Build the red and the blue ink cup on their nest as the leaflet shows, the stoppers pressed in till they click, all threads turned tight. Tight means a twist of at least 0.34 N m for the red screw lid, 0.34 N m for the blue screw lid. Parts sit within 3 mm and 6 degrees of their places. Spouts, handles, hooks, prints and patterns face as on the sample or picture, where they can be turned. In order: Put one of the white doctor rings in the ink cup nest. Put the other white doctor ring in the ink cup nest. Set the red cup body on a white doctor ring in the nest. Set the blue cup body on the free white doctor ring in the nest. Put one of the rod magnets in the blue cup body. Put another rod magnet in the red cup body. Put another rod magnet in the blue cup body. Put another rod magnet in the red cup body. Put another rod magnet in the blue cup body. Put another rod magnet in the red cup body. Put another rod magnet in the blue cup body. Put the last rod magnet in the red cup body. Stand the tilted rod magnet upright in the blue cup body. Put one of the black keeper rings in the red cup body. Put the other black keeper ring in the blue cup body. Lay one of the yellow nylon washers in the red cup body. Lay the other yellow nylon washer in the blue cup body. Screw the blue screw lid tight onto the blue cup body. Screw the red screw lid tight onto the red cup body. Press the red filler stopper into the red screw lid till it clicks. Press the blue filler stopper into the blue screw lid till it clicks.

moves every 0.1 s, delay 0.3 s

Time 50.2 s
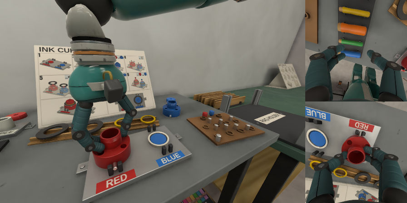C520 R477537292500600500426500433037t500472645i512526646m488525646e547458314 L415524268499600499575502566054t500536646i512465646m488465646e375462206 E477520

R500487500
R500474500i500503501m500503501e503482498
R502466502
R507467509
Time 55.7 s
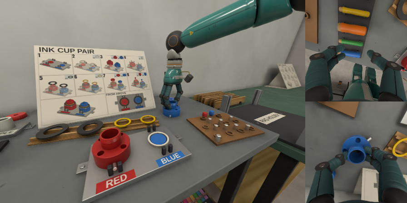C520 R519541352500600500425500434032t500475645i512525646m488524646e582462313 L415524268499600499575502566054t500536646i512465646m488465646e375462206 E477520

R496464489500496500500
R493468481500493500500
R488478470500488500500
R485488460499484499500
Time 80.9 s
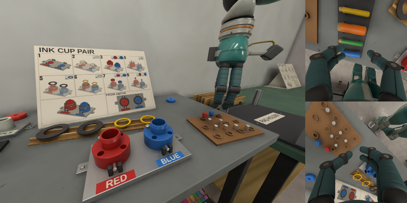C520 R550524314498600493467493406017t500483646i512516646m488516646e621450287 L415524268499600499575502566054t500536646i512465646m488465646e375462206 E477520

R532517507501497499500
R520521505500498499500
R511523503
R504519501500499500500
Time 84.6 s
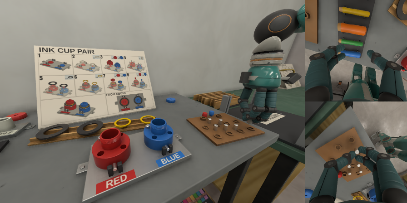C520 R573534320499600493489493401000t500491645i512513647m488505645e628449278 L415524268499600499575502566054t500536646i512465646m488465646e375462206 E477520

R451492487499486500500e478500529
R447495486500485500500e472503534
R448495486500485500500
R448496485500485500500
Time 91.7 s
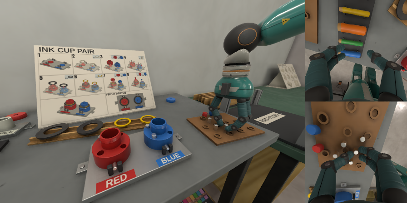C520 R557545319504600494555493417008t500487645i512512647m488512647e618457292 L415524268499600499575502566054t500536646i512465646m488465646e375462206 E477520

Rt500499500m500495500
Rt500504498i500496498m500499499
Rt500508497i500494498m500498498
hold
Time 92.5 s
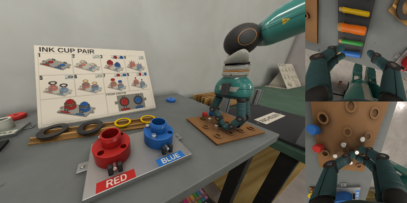C520 R557545319504600494555493417001t500490645i512512647m488505645e618457292 L415524268499600499575502566054t500536646i512465646m488465646e375462206 E477520

R500493500
R499483500
R497471499
R495463497
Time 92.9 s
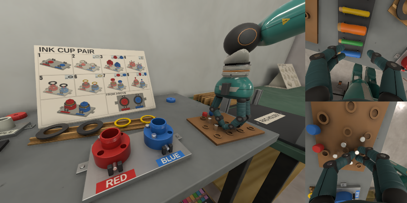C520 R557544319504600494555493417001t500490645i512512647m488505645e618456292 L415524268499600499575502566054t500536646i512465646m488465646e375462206 E477520

R485466494500499500500e497487500
R473474489
R461484485499499500500
R453493482499499500500
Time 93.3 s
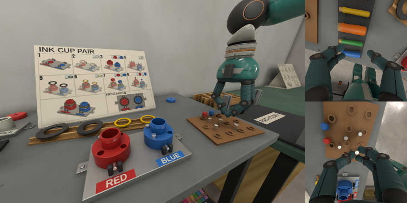C520 R554530318504600495555494417001t500490645i512512647m488505645e618451291 L416523268499600499575502566054t500536646i512465646m488465646e375462206 E477520

R450496481500499500500
R450496481500499500500
R449497480500498500500e455500526
R449497480
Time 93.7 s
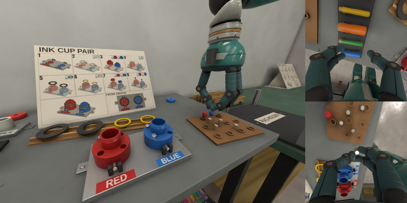C520 R535525310504600494557493418001t500490645i512512647m488505645e606452301 L415524268499600499575502566054t500536646i512465646m488465646e375462206 E477520

R450496480500499500500
R450496481
R449496481500499501500
R450496481501498501500e446498506
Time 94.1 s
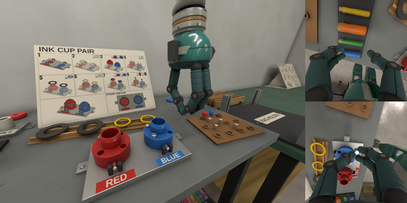C520 R513523300505600494558493419001t500490645i512512647m488505645e584452311 L415523268499600499575502566054t500536646i512465646m488465646e375462206 E477520

R450497480e445497502
R451497481500499500500e447499499
R455502483500499500500t500504499i500492497e452503497
R462507486500499501500
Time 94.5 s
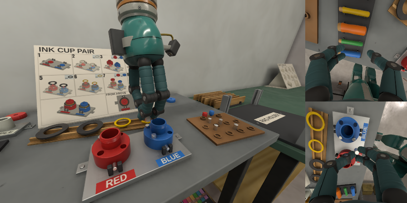C520 R490522291504600495560493420001t500490645i512512647m488505645e560452314 L415523268498600499575502566054t500536646i512465646m488465646e375462206 E477520

R475516490500499501500
R488524495
R496522499
R500516500
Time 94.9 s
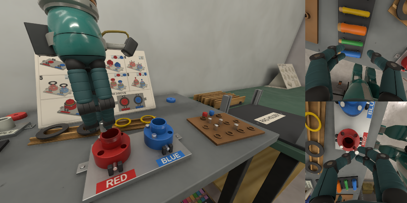C520 R474525284505600494561493421001t500490645i512511647m488505645e543455313 L415524268499600499575502566054t500536646i512465646m488465646e375462206 E477520

hold
R500502500
hold
hold
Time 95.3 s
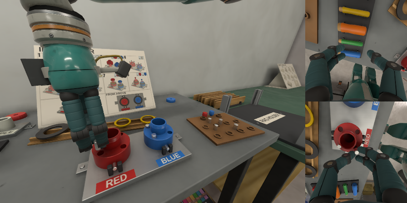C520 R473532284504600494561493421001t500490646i512511647m488505645e541459313 L415524268499600499575502566054t500536646i512465646m488465646e375462206 E477520

R500505501
R500509501
R500509501
R500506501
R500505500
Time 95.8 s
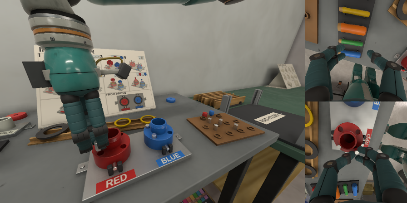C520 R473534284504600494561493421001t500490646i512511647m488505645e541461313 L415524268499600499575502566054t500536646i512465646m488465646e375462206 E477520

R500504500
hold
hold
R500501500500499500500t500503499i500494498
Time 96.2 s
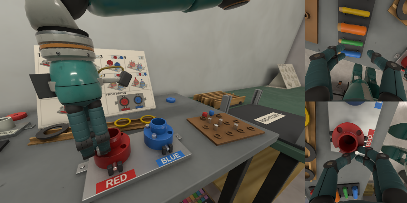C520 R473537284504600494561493421001t500490646i512511647m488505645e541462313 L415524268499600499575502566054t500536646i512465646m488465646e375462206 E477520

R500500500t500501499i500498499
Rt500499500i500501500m500501500
Rt500498500i500502500m500503500
Rt500496500i500503500m500504500
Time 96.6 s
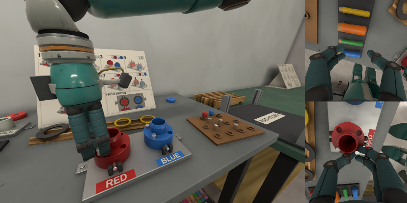C520 R473537284504600494562493422001t500490645i512512647m488505645e541462313 L415524268499600499575502566054t500536646i512465646m488465646e375462206 E477520

R500498500t500495500i500504499m500505500
R500492500t500493500i500504499m500507501
R501484500t500495500i500502499m500507501
R505474501t500498500m500506501
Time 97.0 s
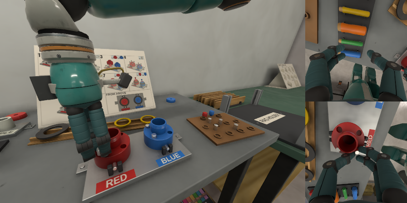C520 R473537284504600494562493422006t500488645i512514647m488508645e541462313 L415524268499600499575502566054t500536646i512465646m488465646e375462206 E477520

R511469503m500504501
R524476508500498500500
R537489513500497499500
R546498516499496499500
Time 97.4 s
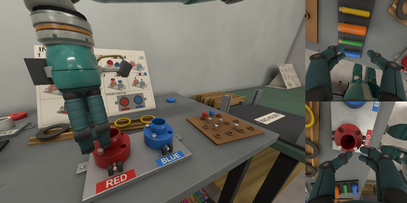C520 R475528285504600495562493422016t500482645i512517646m488515646e544456313 L415524268499600499575502566054t500536646i512465646m488465646e375462206 E477520

R550502518499496500500e553497501
R552503518500496500500
R552503517500496499500
R551503518500495499500
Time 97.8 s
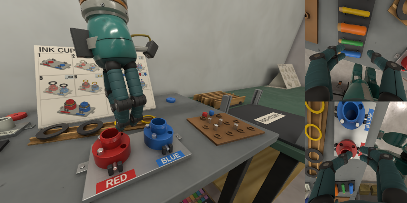C520 R491524291504600495566493425017t500483645i512517646m488516646e564454315 L415524268499600499575502566054t500536646i512465646m488465646e375462206 E477520

R550504518499495500500
R550504518499496500500
R551503518500496499500
R551503518500496499500e544494474
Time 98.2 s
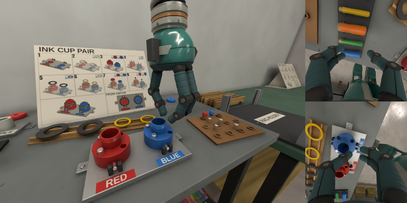C520 R514525300505600495571493430017t500483645i512517646m488516646e588454310 L415523268499600499575502566054t500536646i512465646m488465646e375462206 E477520

R551503518500496500500e543493470
R550503518500495500500e539493469
R551504518500495500500
R548505518500496500500
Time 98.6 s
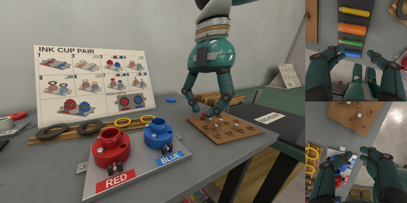C520 R536526308505600495575493434017t500483645i512517646m488516646e609452299 L415523268499600499575502566054t500536646i512465646m488465646e375462206 E477520

R544508516500496499500
R533515512
R521521508500498500500
R509520504
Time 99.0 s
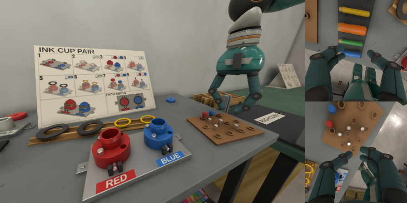C520 R558529317505600496579493439017t500483645i512517646m488516646e622450286 L415524268499600499575502566054t500536646i512465646m488465646e375462206 E477520

R502515501
R500508500501500499500
hold
hold
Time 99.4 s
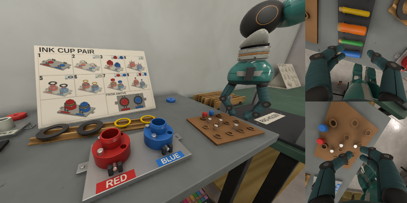C520 R566537320505600495581493441017t500483645i512517646m488516646e623452285 L415524268499600499575502566054t500536646i512465646m488465646e375462206 E477520

R499506499
R499513499
R500517499
R501516500
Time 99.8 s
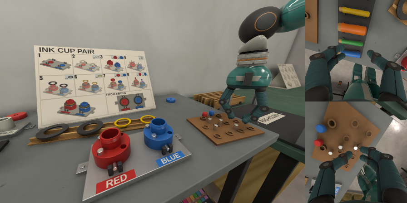C520 R566538320506600496581493441017t500483645i512517646m488516646e623452286 L415524268499600499575502566054t500536646i512465646m488465646e375462206 E477520

R500510500
R500503500
hold
hold
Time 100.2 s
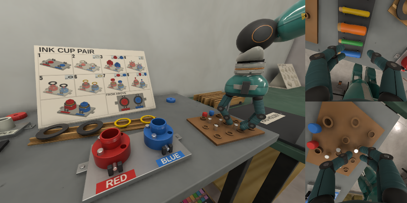C520 R566545319506600496581493441017t500483645i512517646m488516646e622455287 L415524268499600499575502566054t500536646i512465646m488465646e375462206 E477520

Rt500505500i500496500m500496500
hold
Rt500505500m500496500
Rt500505500i500496500m500496500
Rt500505500i500496500m500496500
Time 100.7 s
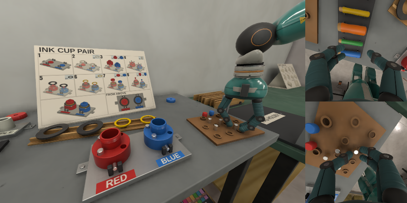C520 R566545319506600496581493441011t500486645i512514646m488514646e622455287 L415524268499600499575502566054t500536646i512465646m488465646e375462206 E477520

Rt500502500i500496500m500496500
Rt500499500i500501500m500496500
Rm500496501
Rm500496500
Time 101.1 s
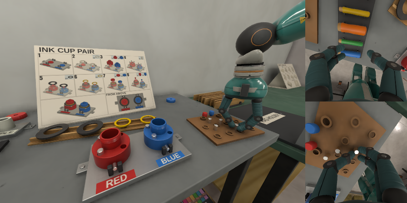C520 R565545319506600496581493441004t500489646i512512647m488509646e622455287 L415524268499600499575502566054t500536646i512465646m488465646e375462206 E477520

Rt500505498i500496499m500499499
Rt500507497i500494498m500498498
hold
Rt500505498
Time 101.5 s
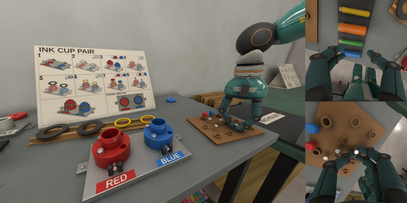C520 R566545319506600496581493441003t500489646i512513647m488505646e622455287 L415524268499600499575502566054t500536646i512465646m488465646e375462206 E477520

Ri500494498
Rt500504499
hold
hold
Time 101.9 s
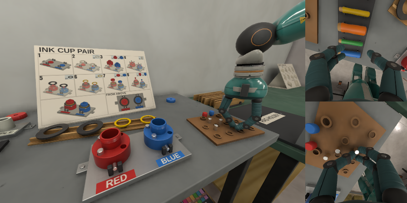C520 R566545319506600496581493441001t500491645i512512647m488505645e622455287 L415524268499600499575502566054t500536646i512465646m488465646e375462206 E477520

R500494500
R500487500
R498476499500499500500
R495468498499497500500
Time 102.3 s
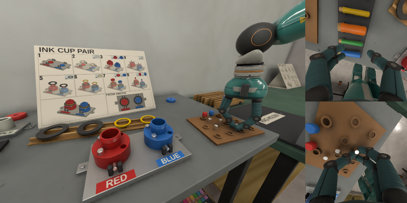C520 R566544319506600496581493441001t500491645i512512647m488505645e622454287 L415524268499600499575502566054t500536646i512465646m488465646e375462206 E477520

R487468496499491500500
R477473493500485500500
R465482489500477500500
R456492486500471500500e475500526
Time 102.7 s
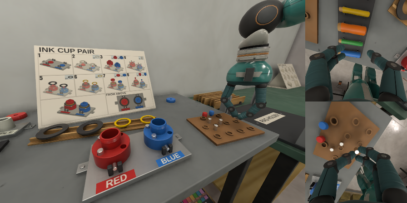C520 R563532318506600496584493446001t500491645i512512647m488505645e623451285 L415524268499600499575502566054t500536646i512465646m488465646e375462206 E477520

R450498485500467500500
R448499484500466500500
R448500484499466499500
R449500484500466500500
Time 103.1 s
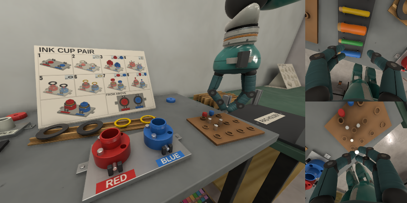C520 R545527313507600500599493485001t500491645i512512647m488505645e613451295 L415524268499600499575502566054t500536646i512465646m488465646e375462206 E477520

R450502485500467500500
R455505486500469500500e454504520
R464508489500476500500
R474510492500483500500
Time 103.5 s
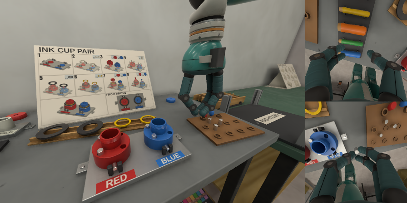C520 R523527305507600503593493536001t500491645i512512647m488505645e593455308 L415524268498600499575502566054t500536646i512465646m488465646e375462206 E477520

R486510496500490500500
R495509498500496501500
hold
hold
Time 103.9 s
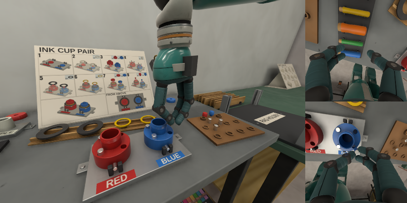C520 R511531301506600505579492560001t500491645i512512647m488505645e580458313 L415524268499600499575502566054t500536646i512465646m488465646e375462206 E477520

R500500500
hold
R500501500
R501505499
R501509499
R500508500
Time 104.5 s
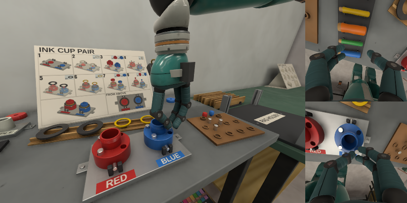C520 R510533301505600505579493561001t500491645i512512647m488505645e580459313 L415524268499600499575502566054t500536646i512465646m488465646e375462206 E477520

R499506500
R500505500
R500504500
R500503500
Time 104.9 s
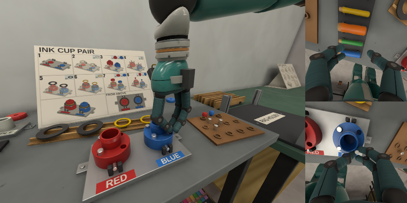C520 R510536301505600505579493561001t500491645i512512647m488505645e579461314 L415524268499600499575502566054t500536646i512465646m488465646e375462206 E477520

hold
hold
R500501500500499499500t500501499i500496499
R500500500t500499500i500499500
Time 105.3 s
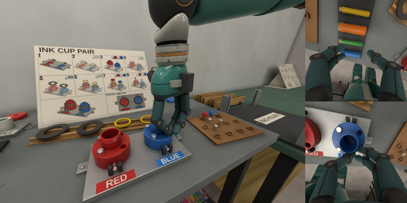C520 R510537300505600505579493561000t500491645i512512647m488505645e579461314 L415524268499600499575502566054t500536646i512465646m488465646e375462206 E477520

Rt500498500i500501500m500502500
Rt500497500i500503500m500503500
Rt500496500i500504500m500505500
R500498501t500494500i500506500m500508501
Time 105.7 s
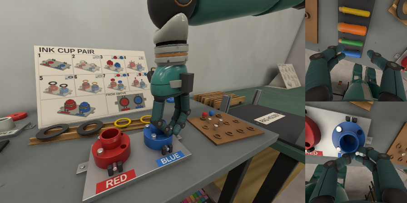C520 R510537300506600505579492561002t500490645i512513647m488505645e579461314 L415524268499600499575502566054t500536646i512465646m488465646e375462206 E477520

R501493501i500503500m500508501
R503488501500501500500i500500499m500507501
R511484505i500498500
R522482511
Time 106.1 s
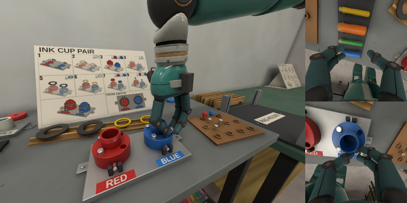C520 R510536301506600505579492561012t500485645i512518647m488511646e579460314 L415524268499600499575502566054t500536646i512465646m488465646e375462206 E477520

R534487517499500501500i500499500
R543495521
R548499523
R549500524
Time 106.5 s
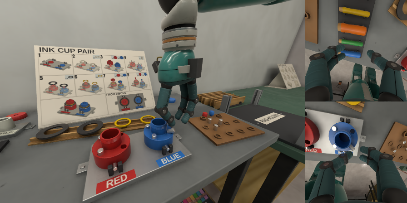C520 R517529304506600505579492561016t500483645i512517647m488516646e591456310 L415524268499600499575502566054t500536646i512465646m488465646e375462206 E477520

R548500524e537492473
R547500524e532491473
R545502523
R541506521
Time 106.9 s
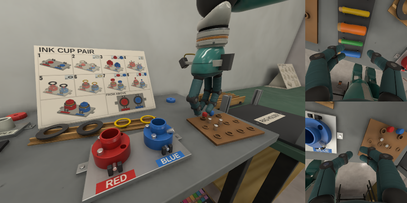C520 R538529315505600504579493561016t500483645i512516647m488516646e610454298 L415524268499600499575502566054t500536646i512465646m488465646e375462206 E477520

R530514515
R519520509
R508519505
R502513502
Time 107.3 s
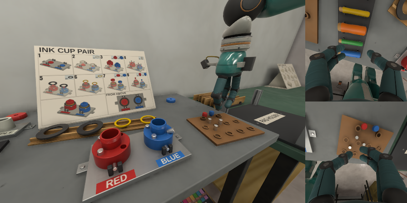C520 R556531325505600504579493561016t500483645i512516647m488516646e619452290 L416524268499600499575502566054t500536646i512465646m488465646e375462206 E477520

R500507500
hold
hold
hold
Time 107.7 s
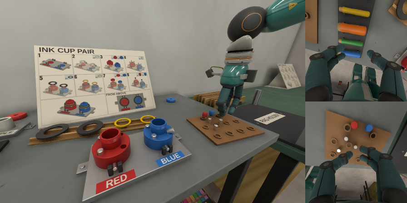C520 R560538327506600504579493561016t500483645i512516647m488516646e619454290 L415524268499600499575502566054t500536646i512465646m488465646e375462206 E477520

R500507500
R500513500
R500516501
R500515501
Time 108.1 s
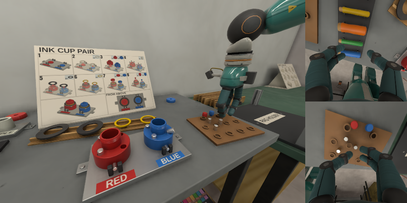C520 R560539327505600504579493561016t500483645i512516647m488516646e619455290 L415524268499600499575502566054t500536646i512465646m488465646e375462206 E477520

R501510500
hold
hold
hold
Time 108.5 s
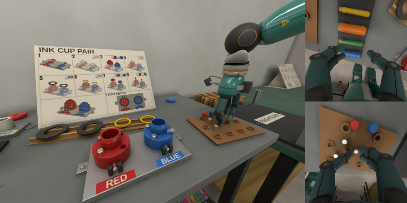C520 R560545327506600504579493561016t500483645i512516647m488516646e618457292 L415524268499600499575502566054t500536646i512465646m488465646e375462206 E477520

Rt500504500i500495500m500496500
hold
Rt500504500i500495500m500496500
Rt500504500i500495500m500496500
Rt500504500i500495500m500496500
